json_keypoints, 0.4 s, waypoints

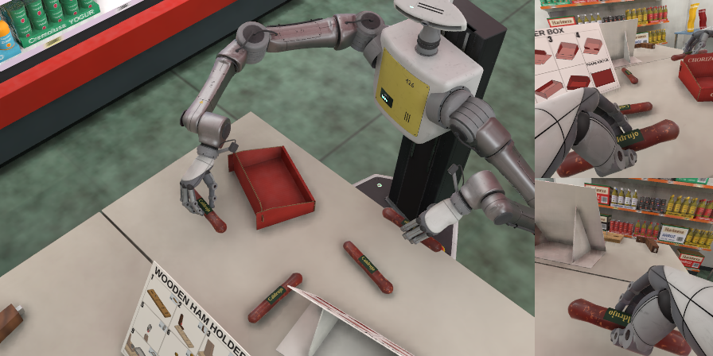R 820 7 74, 4 47 -88, 99 12 11, 26, tips 15 28 134, 25 69 136, 6 70 135, -12 69 132. L 360 372 85, 17 -44 -88, -97 -22 -8, 26, tips 15 -29 134, 25 -70 135, 7 -72 135, -11 -70 132. Base. Camera 1235 1050 1512, -33 -55 -76, -86 51 0
{"right": {"points": [815.5, -49.8, 179.7, 797.3, 4.2, 71.7, 842.3, 9.8, 76.5], "thumb": [14.8, 27.7, 133.9], "index": [25.1, 68.6, 135.7], "middle": [6.1, 70.2, 135.3], "ring": [-11.6, 69.4, 131.5]}, "left": {"points": [338.9, 424.6, 191.1, 337.4, 366.7, 83.5, 381.8, 376.9, 87.1], "thumb": [15.0, -28.9, 134.0], "index": [24.7, -70.1, 135.3], "middle": [6.8, -71.5, 134.8], "ring": [-11.3, -70.2, 131.7]}, "base": [0.0, 0.0, 0.000]}

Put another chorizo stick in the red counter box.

{"right": {"points": [815.9, -50.2, 179.6, 804.7, 4.8, 72.4, 835.4, 8.7, 75.7], "thumb": [17.6, 55.9, 124.4], "index": [23.1, 53.6, 130.1], "middle": [6.6, 63.1, 132.5], "ring": [-11.4, 64.6, 129.7]}, "left": {"points": [399.9, 327.9, 235.3, 396.9, 270.5, 128.8, 427.8, 274.2, 130.5], "thumb": [17.0, -56.9, 125.0], "index": [22.9, -54.9, 130.4], "middle": [6.6, -64.7, 132.3], "ring": [-11.7, -64.1, 130.1]}, "base": [0.1, 0.0, 0.000]}
